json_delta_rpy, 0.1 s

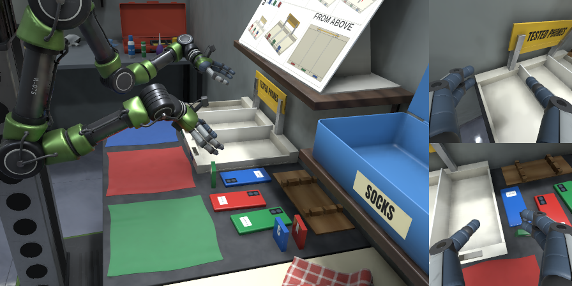R 448 -174 108, 72 -14 -69, -18 -98 1, 71, tips 0 -45 145, 12 43 146, -12 43 146. L 644 275 144, 78 -45 -44, -50 -86 0, 89, tips 0 54 146, 12 -52 147, -12 -52 147. Base. Camera 137 -1103 625, 28 84 -47, 95 -30 3

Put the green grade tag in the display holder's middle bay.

{"right": {"position": {"x": -5.9, "y": -11.2, "z": -4.4}, "rotation": {"roll": 0.0, "pitch": -1.9, "yaw": -0.7}, "grip": 0.58}}
